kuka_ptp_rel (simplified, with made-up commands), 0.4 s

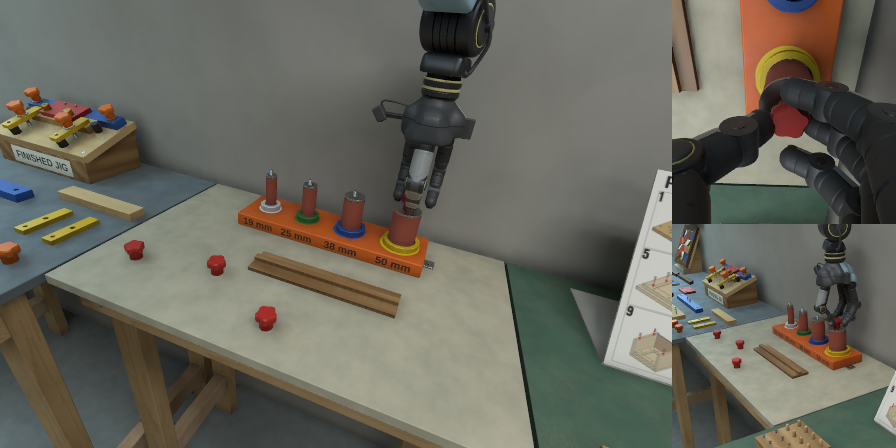R joints 46 44 8 88 -8 49 -20, 629 -492 140, 0 -1 -100, 97 -26 0, 21, tips 0 -19 174, 30 6 173, 0 26 179, -30 8 173. Torso joints 571. Camera 49 -370 384, 87 2 -49, 9 -99 12

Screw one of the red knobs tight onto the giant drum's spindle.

PTP_REL {A1 -1.95, A2 -0.19, A3 -2.97, A4 0.19, A5 2.86, A6 -0.47, A7 10.31}
GRIP(4.7)
